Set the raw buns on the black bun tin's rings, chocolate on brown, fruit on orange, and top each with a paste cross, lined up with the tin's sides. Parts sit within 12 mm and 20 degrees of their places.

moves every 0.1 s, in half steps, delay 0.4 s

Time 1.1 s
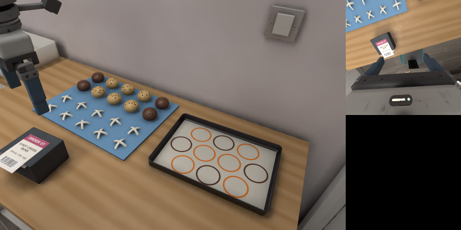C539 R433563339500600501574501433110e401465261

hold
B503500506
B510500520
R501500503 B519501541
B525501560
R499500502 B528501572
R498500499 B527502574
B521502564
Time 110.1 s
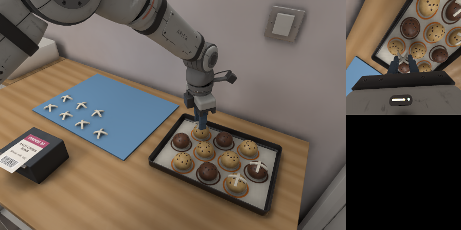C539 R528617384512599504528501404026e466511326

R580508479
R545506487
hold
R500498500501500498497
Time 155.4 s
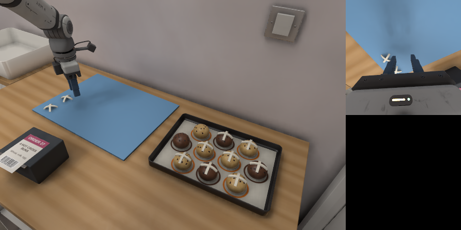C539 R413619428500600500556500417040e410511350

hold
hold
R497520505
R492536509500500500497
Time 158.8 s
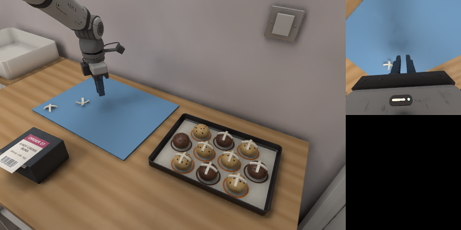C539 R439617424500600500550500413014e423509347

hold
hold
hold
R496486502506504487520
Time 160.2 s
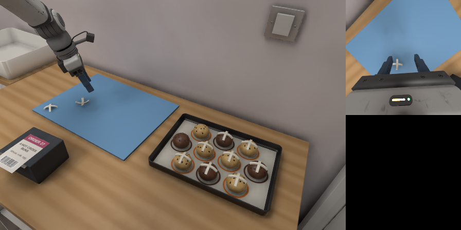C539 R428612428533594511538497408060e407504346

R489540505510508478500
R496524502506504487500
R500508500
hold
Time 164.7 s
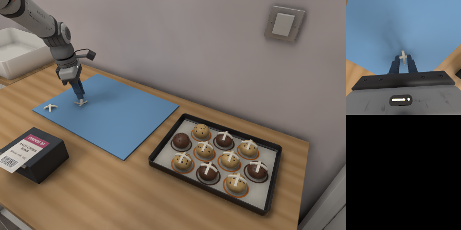C539 R418625431513599501514500401017e409515353

hold
R498500499500500500497
hold
R500498500500500500497
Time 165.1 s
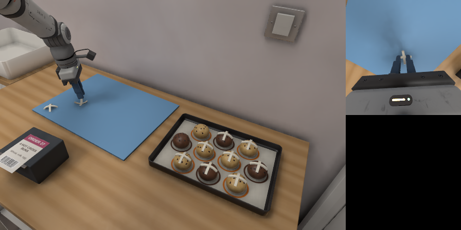C539 R418625431513599501514500401011e409515353

hold
R501498498501500498500
R503496499503498485500
R503492499505496472540
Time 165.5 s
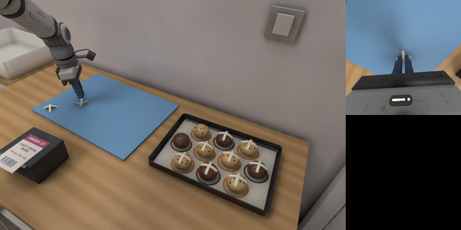C539 R418625430513599501514500401002e408515353

R498490499506496466540
R496490499508496464540
R494494498508496464540
R492498497508496464540
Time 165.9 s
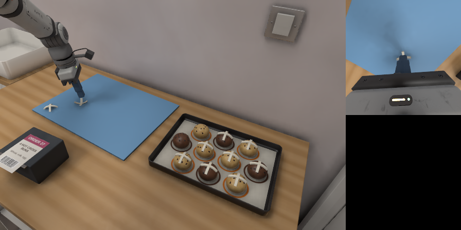C539 R419625430519598503515500401000e408515353

R495504497508496464540
R497506498506496466533
R500508500506498470500
R499506502504498476500
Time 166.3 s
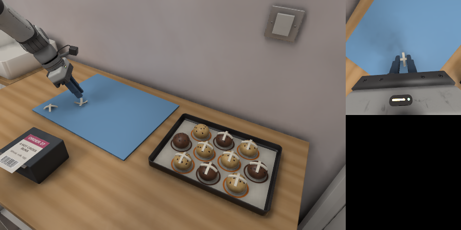C539 R418623430543590508518500402023e400514352

R500504500503498485500
hold
hold
hold
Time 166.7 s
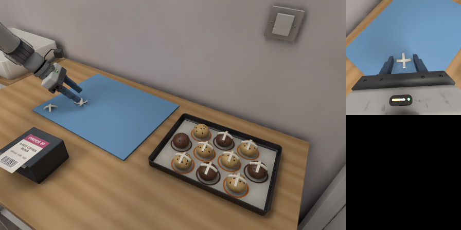C539 R417625430562577513520501402059e392518354

R503516499499502502500
R504532501499504502497
R503534502
R502524501
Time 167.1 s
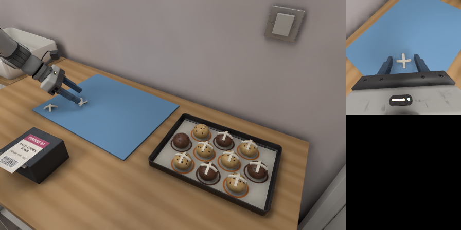C539 R417625430566574514521500402060e390519354

R498510499500500500497
hold
R500500500500500500497
hold
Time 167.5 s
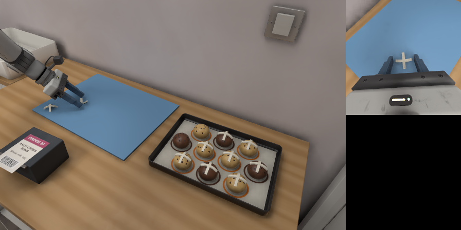C539 R418630430565575512519500402057e391523356

R500498500500500500497
hold
R500500500500500500497
hold
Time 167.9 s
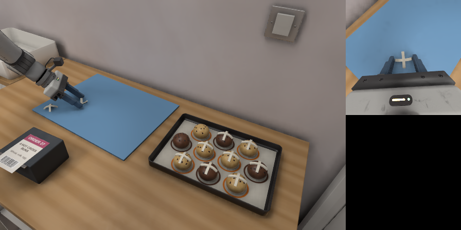C539 R418631430566575512519500402051e391524356

R500500500
hold
R500492500500500500497
R500478500500500500496
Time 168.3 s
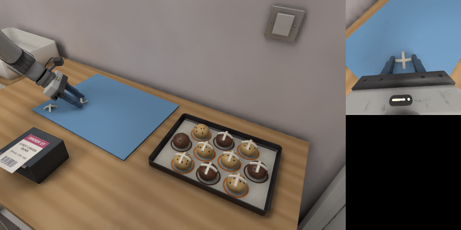C539 R418631430566575512519500402047e391524357

R500472500500502507509
R499478497497504522497
R499486497495504533500
R501490498492504536500
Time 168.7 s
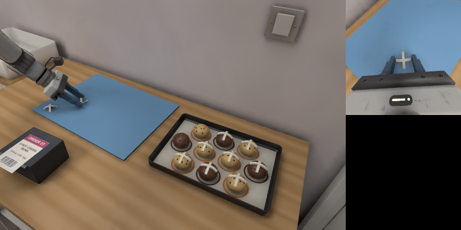C539 R418630430566575512519500402045e391524356

R500492500492506536496
R500492500494506537509
R500492500496506538497
R500496500496506538496
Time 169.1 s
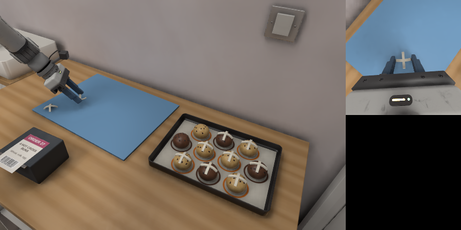C539 R418626430553584509517500401044e394518354

R500502500494506537509
R498502499494504537500
R498500499497504537500
R498500499497506537500
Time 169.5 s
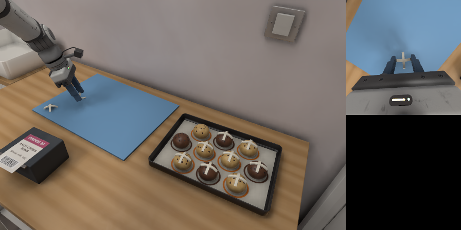C539 R417625430529596504513500401041e402515353

R498502499496506538500
R500502500496506538500
R501500498499506538500
R498498499499506538500
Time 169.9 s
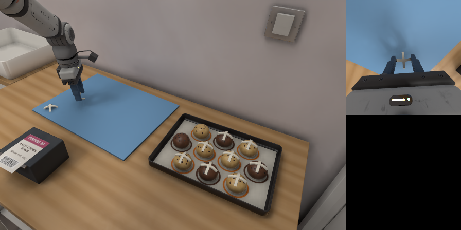C539 R417625430503600501509500400041e410515353

R498500499499504538500
R498502499499504538500
R498500499499506538500
R498500499499506538500
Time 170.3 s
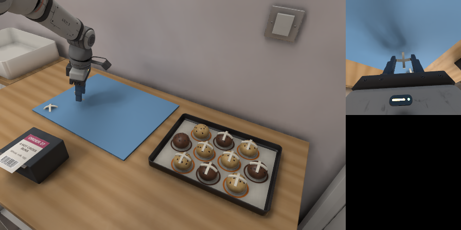C539 R417625430476597499505500400042e419518354

R497500501499506538500
R498502499499506538500
R498500499500506536500
R498498499501504537500
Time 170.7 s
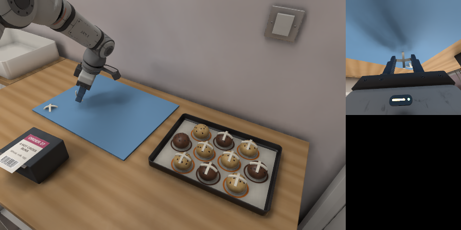C539 R417625430451587499502500400042e427523355

R500498500501504537500
R500500500501506537500
R498500499501506537500
R498500499503506538500
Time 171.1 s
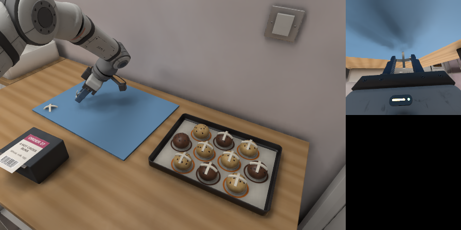C539 R416625430430571501498500400042e434531356

R498504499501504530500
R500516500
R498518499499500504500
R501514498
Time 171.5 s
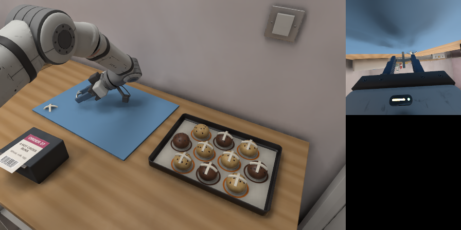C539 R416625430413550505495500400042e440540357

R503508499500500500520
hold
hold
hold
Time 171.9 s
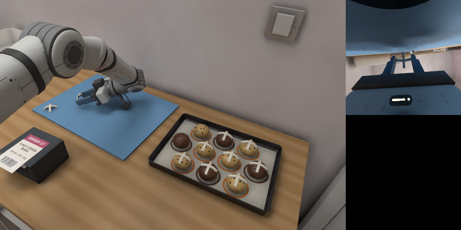C539 R416628430409540506493500400042e443548358

hold
hold
R500480500
R500448500
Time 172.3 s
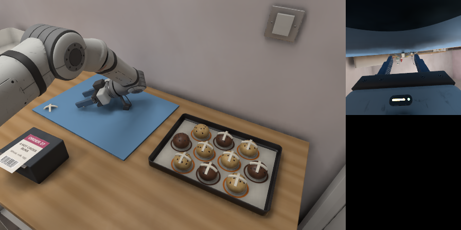C539 R417628430409541506493500400062e443549358

R500440500
R501466498
hold
hold
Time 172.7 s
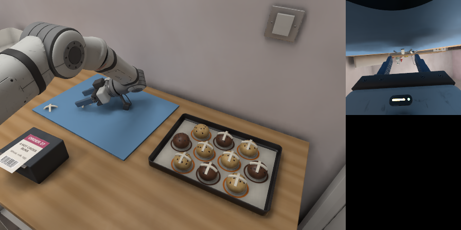C539 R417626430409541506493500400062e443548358

hold
R501502498505492486500
R501506498510484475500
R501506498511480469500
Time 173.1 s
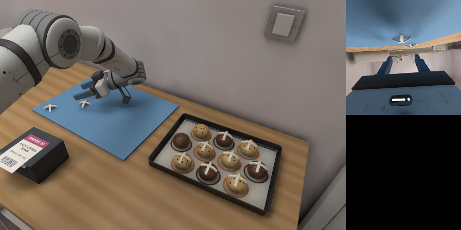C539 R417620430409541506493500400062e442542356

R502510497511480466500
R505508496511480466500
R503508495510480468500
R504506498511480469500
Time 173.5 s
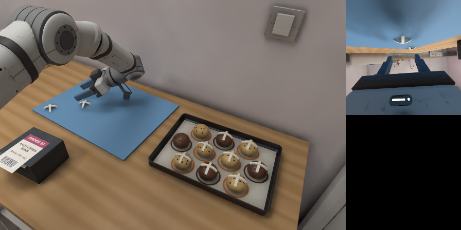C539 R417621430414550502501505400062e441540357

R506508499513480467500
R506506499511480466500
R506506499510480468500
R506506502510480468500
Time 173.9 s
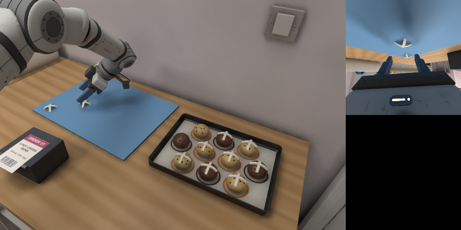C539 R418623429428569495517510402062e436535357

R507508500510480468500
R506504499511478466500
R506504499513478467500
R506504502511480469500
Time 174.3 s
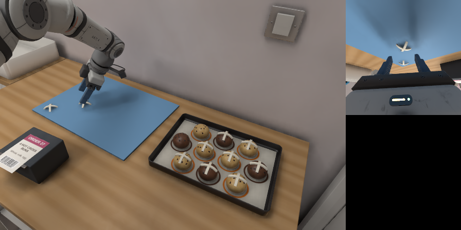C539 R419624429447584492533512406062e431529356

R506504502510480468500
R506502502511480466500
R506502502511480469478
R506502502511484473500
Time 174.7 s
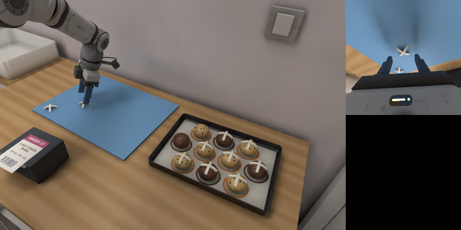C539 R420625429469595493549510414062e424523355

R506502502507488478500
R502500501503492488500
hold
hold
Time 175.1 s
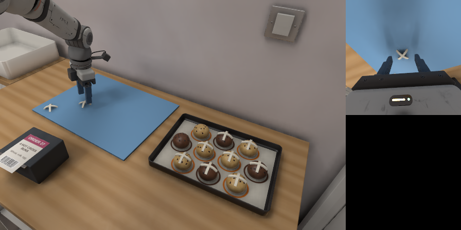C539 R422626430492600498563503422062e418518354

hold
hold
hold
R492520497500504500500
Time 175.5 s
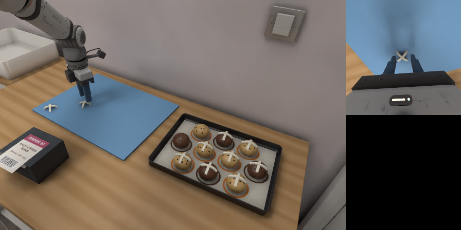C539 R422626430500600500566500425040e415516353

R483536496500508500497
R486536495
R496522499500504500497
R500510500
R500502500500500500497
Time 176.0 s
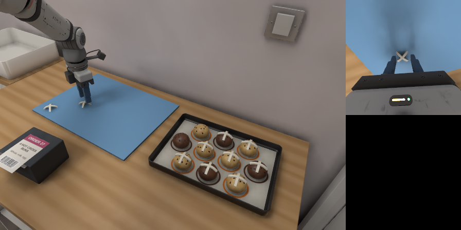C539 R421629429500600500565500424040e415517354

hold
R500498500500500500497
hold
R500500500500500500497
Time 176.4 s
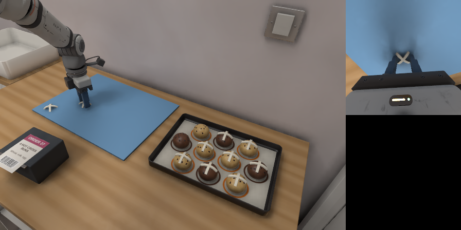C539 R420633429500600500563500422032e414520355

hold
R500500500500500500497
R500496500
R500484500500500500497
R504466498
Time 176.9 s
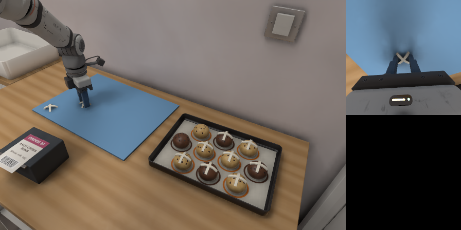C539 R420633429500600500563500422030e414520355

R520438492501504498497
R545420484500508500500
R575432476500510500497
R600460467500512500500
R610486463500512500497
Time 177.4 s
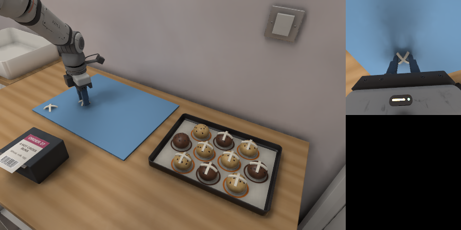C539 R420630429500600500563500422029e414518354

R612496463500510500500
R612500463500510500497
R612500460498510499500
R612500460498510499500
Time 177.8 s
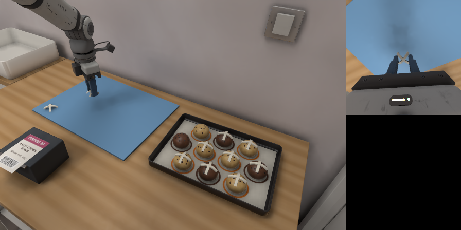C539 R434617425500600500557500418027e421509348

R612500463500510500497
R612500463500512500500
R612500463500512500500
R611498462500510500497
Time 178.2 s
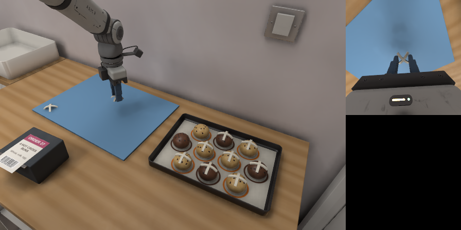C539 R458617417500600500551500414027e433507343

R611498462500510500500
R614500461499510497500
R614502461499512497500
R612502463500512500497
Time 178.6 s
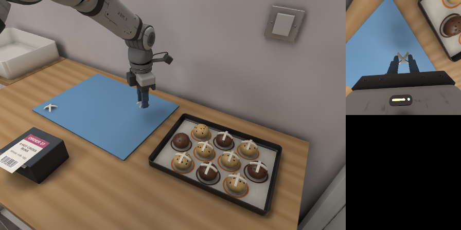C539 R481617409499600500544500410026e445509339

R610504463500510500500
R597506467500508500500
R577508472501506498500
R545506484499504497500
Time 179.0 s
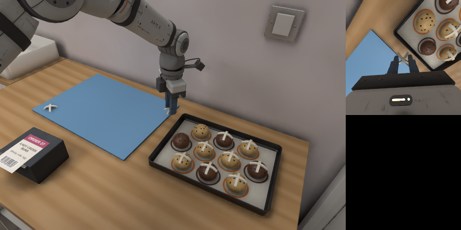C539 R505617401500600500537500407025e457514335

hold
hold
R499498502500500500497
hold
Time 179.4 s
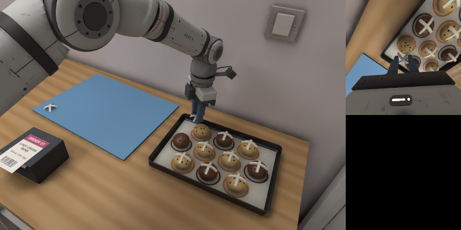C539 R525618394499600500531501405025e468521332

hold
R504524498
R508544496
R508544496
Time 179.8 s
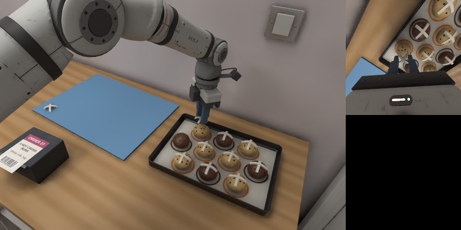C539 R527618393500600500530500405025e469523332

R503524499500500500515
R498508499
hold
hold
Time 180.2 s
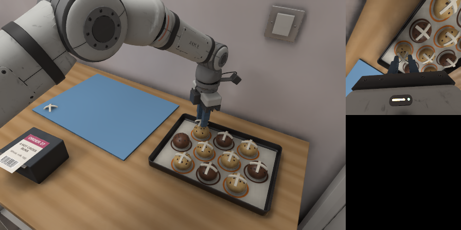C539 R528623393500600500530500405025e470526332

hold
hold
hold
R492478502500496500500
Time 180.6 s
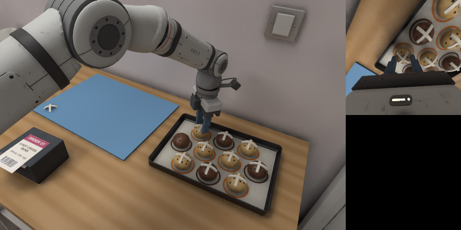C539 R528626393500600500530500405040e470527333

R475456505500492500500
R442454511500488500500
R408470517500486500500
R389486524500484500500
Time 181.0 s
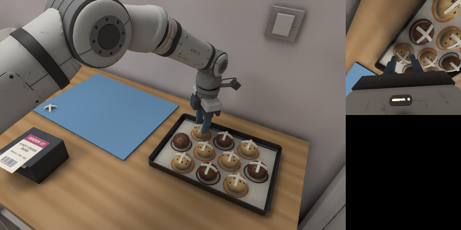C539 R528626393500600500530500405040e470527333

R387494524500482500500
R388498523500482500500
R388498523500482500500
R388498523501482503500
